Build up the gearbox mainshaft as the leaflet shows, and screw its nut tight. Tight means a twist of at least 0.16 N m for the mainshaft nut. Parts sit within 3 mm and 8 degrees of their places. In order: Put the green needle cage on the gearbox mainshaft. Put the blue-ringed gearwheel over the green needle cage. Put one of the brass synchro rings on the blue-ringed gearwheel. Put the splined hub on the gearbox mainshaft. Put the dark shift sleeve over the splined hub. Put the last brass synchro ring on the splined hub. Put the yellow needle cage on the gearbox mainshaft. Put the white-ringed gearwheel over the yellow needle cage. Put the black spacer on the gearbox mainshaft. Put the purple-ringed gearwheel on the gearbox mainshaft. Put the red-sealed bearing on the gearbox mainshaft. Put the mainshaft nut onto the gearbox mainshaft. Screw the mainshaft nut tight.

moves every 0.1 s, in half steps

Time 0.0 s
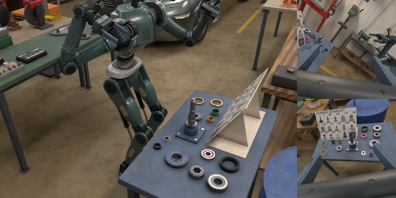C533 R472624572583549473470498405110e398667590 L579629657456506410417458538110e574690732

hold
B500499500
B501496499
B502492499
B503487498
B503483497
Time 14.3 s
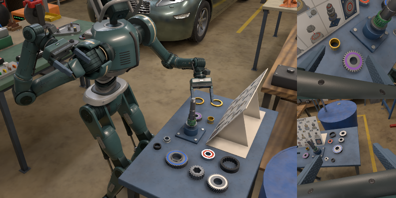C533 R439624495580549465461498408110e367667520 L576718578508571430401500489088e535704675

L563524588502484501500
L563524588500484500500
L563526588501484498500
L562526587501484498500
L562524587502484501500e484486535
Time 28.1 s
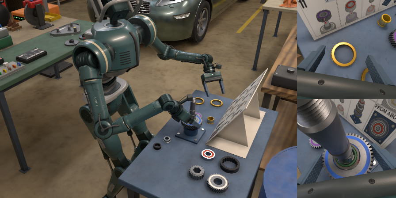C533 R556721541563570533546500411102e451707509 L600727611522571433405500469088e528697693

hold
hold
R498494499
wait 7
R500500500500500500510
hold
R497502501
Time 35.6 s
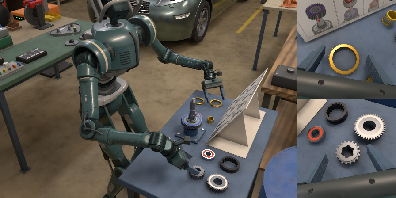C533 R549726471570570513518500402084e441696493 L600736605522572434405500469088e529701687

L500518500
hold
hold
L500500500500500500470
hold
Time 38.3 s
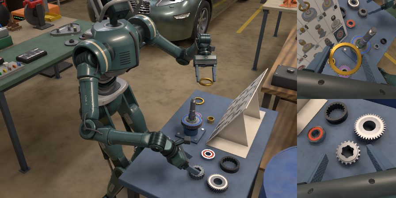C533 R549726471570570513518500402084e441696493 L571678564500572431400500500068e555689658

L444492419498514499500
L446524420497510501500
L442528418497506501500
L444516419500504500500
L455506432
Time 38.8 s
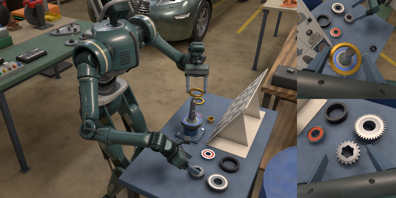C533 R548726471570570513518500402084e441696493 L557682542495572431400500508068e555691640

L470502453
L485498479
hold
L500500500
hold
L500504500
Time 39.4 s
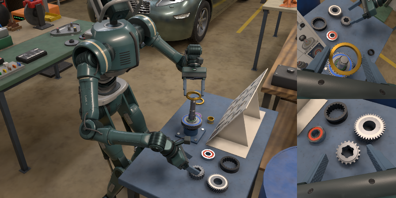C533 R549726471570570513518500402084e441696493 L554682538495572430400500507068e554690635

L502520501e490516505
L502540501
L502560501
L502572501
L500578500
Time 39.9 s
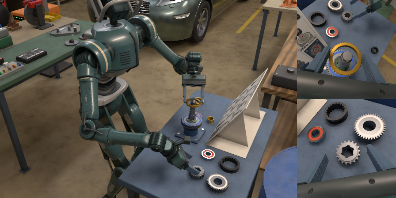C533 R548726471570570513518500402084e441696493 L555694538495572431400500507068e550696639

L500576500
L500566500
L500554500
L500540500
L499530502
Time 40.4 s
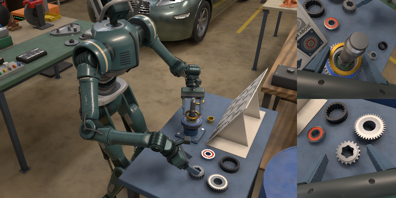C533 R549726471570570513518500402084e441696493 L555709538495572430400500507068e545701644

L499526502
L500524500e485510505
L500520500e487510502
L500514500
L500510500
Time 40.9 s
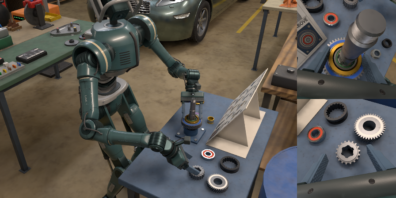C533 R548727471570570513518500402084e441696493 L555716538495572430400500507068e543704645

hold
hold
hold
L500500500500500500500
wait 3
L500500500500500500510
L500500500500500500508
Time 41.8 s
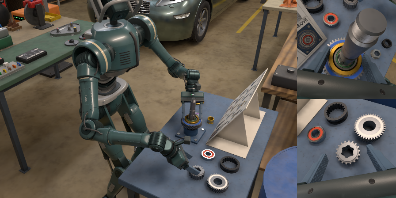C533 R548726471570570513518500402084e441696493 L555716538495571430400500507073e543704645

hold
hold
L501496505500500500509
L503484518
L505472538500498500509
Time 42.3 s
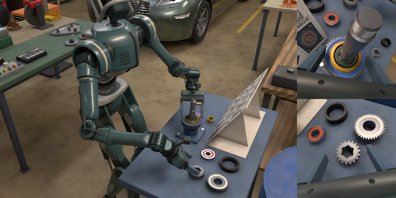C533 R548726471570570513518500402084e441696493 L555714540495571430400500507088e543703646

L508462564500496500500
L514466584502492501500
L519486596502486501500
L522510598502482501500
L524524599500480500500e466498601
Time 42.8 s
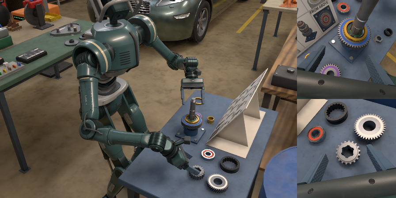C533 R548726471570570513518500402084e441696493 L560710563503572431400500496088e543701666

L525528597500480500500e459492602
L525532597502478501500
R504504500 L525532597502478501500
R518518504 L527532598502478501500
R529530506 L526532596502478501500
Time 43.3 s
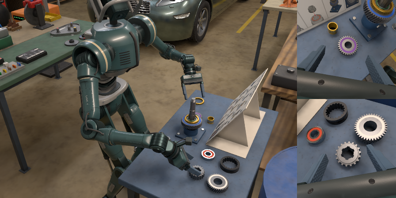C533 R551729472570570513518500402084e442696494 L566718589516572433403500476088e532695692

R527542505 L527532598502478501500
R520544503 L525532597500478500500e450446577
R509542501 L523530596500478500500e448448566
R503530499500500500470 L522528586502482501500
R500516500 L518522567502486501500
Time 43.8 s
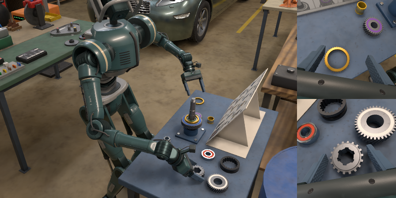C533 R554738472570570513518500402080e447698497 L573725613528573437409500459088e520681711

L510516541502490501500
L505508519
hold
hold
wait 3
R500480500
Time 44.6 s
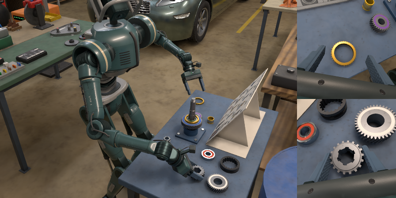C533 R554739472570570513518500402065e447699497 L574727617530573439410500456088e517679714

R500456504
R502422515
R501406529501498498500
R501404545
R500412561500496500500e499494495
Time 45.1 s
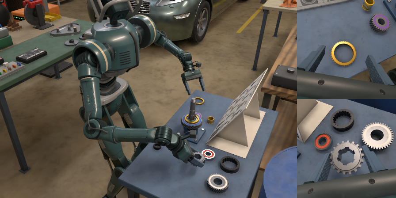C533 R554721478570570514519500402065e445695493 L574727617530573439410500456088e517679714

R501420571500496500500
R503420572501496498500
R502420574500494500500
R502420574
R504422575500496500500
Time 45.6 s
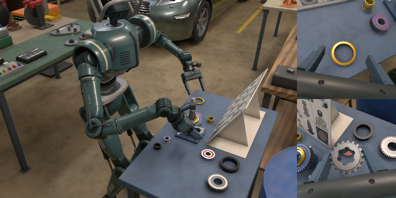C533 R555700496569570516523500403065e448693492 L574727617530573439410500456088e517679714

R502424574501496498500
R501426575501496498500
R502432581500494500500
R501454590e549498516
R503476598
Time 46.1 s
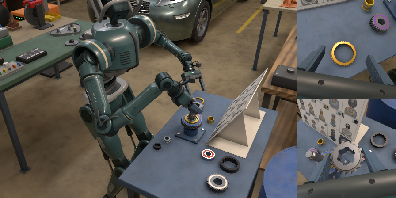C533 R555683517569570518526500404065e459690493 L574727617530573439410500456088e517679714

R503492603501498498500
R502494597
R501498575
R501498552
R500498526
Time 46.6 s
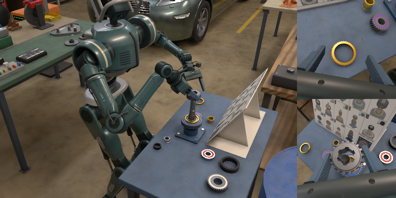C533 R556682539569570519527500404065e468692500 L574727617530573439410500456088e517679714

R499498509
hold
hold
hold
R503516502
R504536505
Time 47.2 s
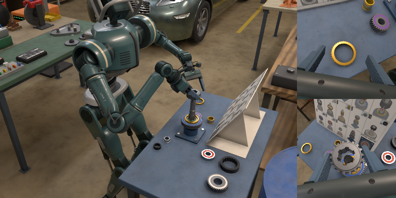C533 R556683540569570519527500404065e468693500 L574727617530573439410500456088e517679714

R502558504
R500568500
R498570499
R498562499
R499546502e476520513
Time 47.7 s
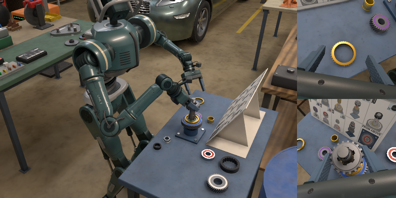C533 R556700541569570519527500404065e459700502 L574727617530573439410500456088e517679714

R500532500
R499524502
R498524499
R498524499
R498526499
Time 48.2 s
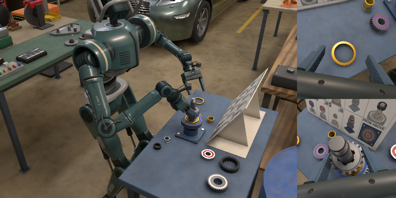C533 R556707541569569519527500404065e456703504 L573727617530573439410500456088e517679714

R500528500
R500526500
R498522499
R498516499
hold
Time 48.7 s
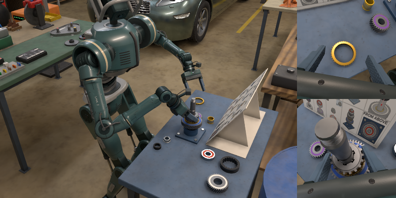C533 R556714541569569520527500404065e453704505 L573727617530573439410500456088e517679714

hold
hold
R500498500500500500500
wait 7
R500500500500500500510
R500500500500500500508
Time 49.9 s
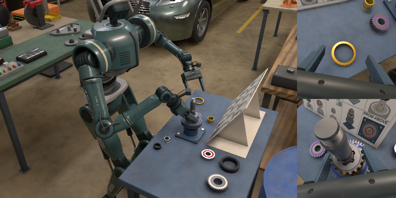C533 R556714541569569520527500404070e453704505 L573727617530573439410500456088e517679714

hold
hold
R496498500500500500509
R483488497
R468474487499502502524
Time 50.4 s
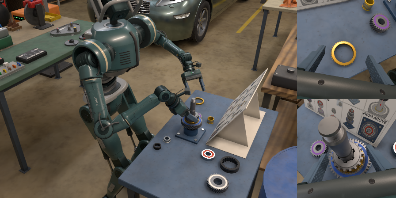C533 R554712540569569519527500404086e452704505 L574727617530573439410500456088e517679714

R454458467499504502500
R449452445500506500500
R464468422500510500500
R489490407500514500500
R520512402501518498500
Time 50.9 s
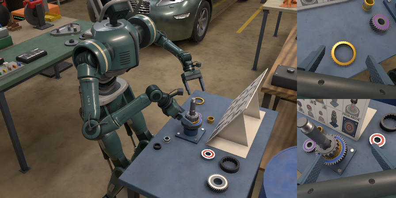C533 R547705522571569513518500402102e442699496 L573727617530573439410500456088e517679714

R545526408501518498500
R562536418498518499500
R571540426498518499500
R574542433499518497500
R576544436499518497500
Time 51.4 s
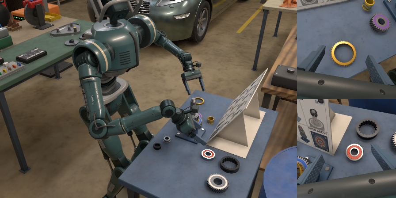C533 R563714502573568502502500400102e450698497 L573727617530573439410500456088e517679714

R580544439498518499500
R579544440500518500500
R578544442501518498500
R573540446499516497500
R558530458498512499500
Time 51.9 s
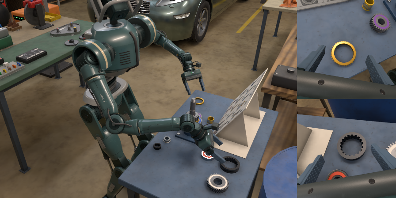C533 R583726487573568491488501401102e467696503 L574727617530573439410500456088e517679714

R538520472498508499500
R520510486
R507504497498502499500
hold
R499500502
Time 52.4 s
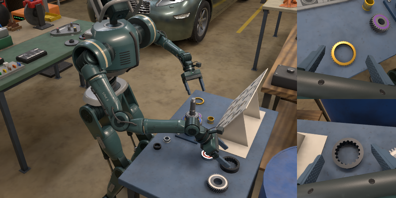C533 R586728484573568489485500401102e472694505 L573727617530573439410500456088e517679714

R503502499
R513512498
R527524498
R529536499
R523542497
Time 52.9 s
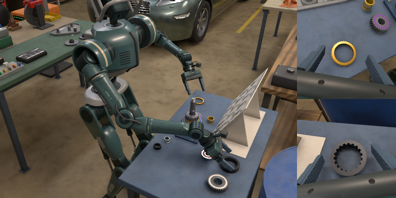C533 R591732484573568489485500401102e477692507 L574727617530573439410500456088e517679714

R510540499
R503530499
R500518500
hold
hold
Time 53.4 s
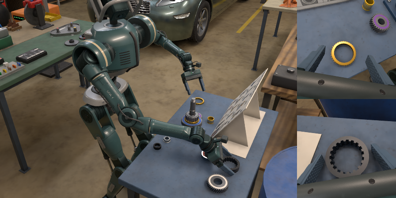C533 R592739484573568489485500401102e480692509 L573727617530573439410500456088e517679714

R500498500500500500470
hold
hold
hold
hold
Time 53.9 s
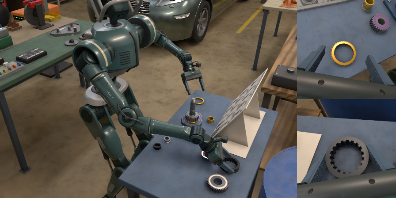C533 R592739484573568489485500401083e480692509 L573727617530573439410500456088e517679714

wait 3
R500480500
R499456502
R496422507501494498500
R486404515501488498500e478496475
R475398525501478498500
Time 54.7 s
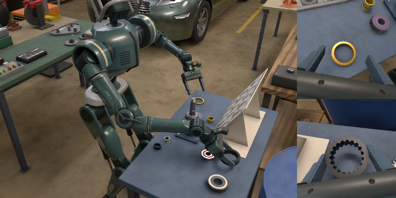C533 R591726485573568492489500401083e477691505 L574727617530573439410500456088e517679714

R467402534500472500500
R463404541500468500500
R462406547500466500500
R460412553500464500500
R460416562501464498500
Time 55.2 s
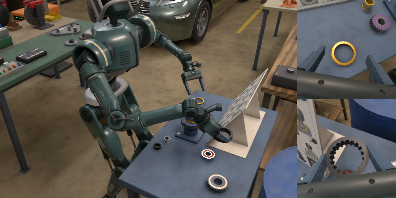C533 R581702495572568512516500401083e470687497 L574727617530573439410500456088e517679714

R458424573501464498500
R458434580500464500500
R458446587500466500500
R457456593500470500500e501504503
R453466596501476498500
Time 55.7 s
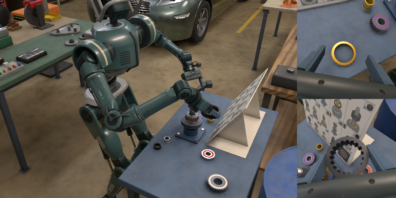C533 R570686516566568532544500410083e468685494 L574727617530573439410500456088e517679714

R451472596503480499500
R448482593502486501500
R450490586
R459496567
R470498545
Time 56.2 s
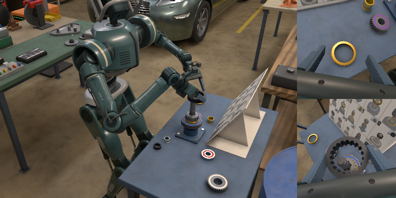C533 R558682538562568539553500415083e466689495 L573727617530573439410500456088e517679714

R485498521500498500500
hold
hold
hold
R501516503
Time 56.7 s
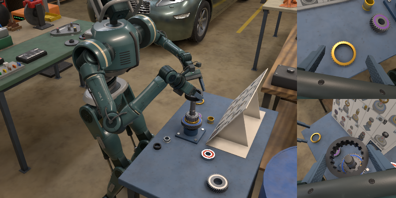C533 R556682541562568539553500415083e465689496 L574727617530573439410500456088e517679714

R501536503
R500558500
R501566498
R500570500e469532516
R500564500e473530517
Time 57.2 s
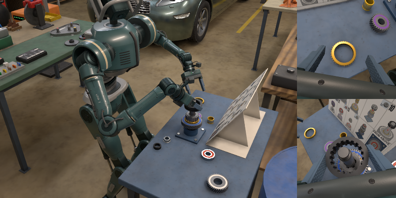C533 R556699541562568539553500415083e459695498 L573727617530573439410500456088e517679714

R497546501
R498532499500498500500
R500524500
R500524500
R499522502
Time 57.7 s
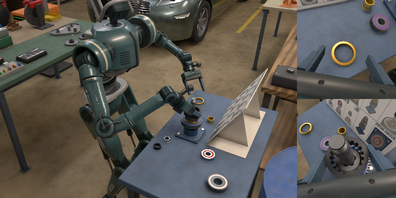C533 R556707541562568540554500416083e455699500 L574727617530573439410500456088e517679714

R498522499
R498526499
R500526500
R500520500
R500512500
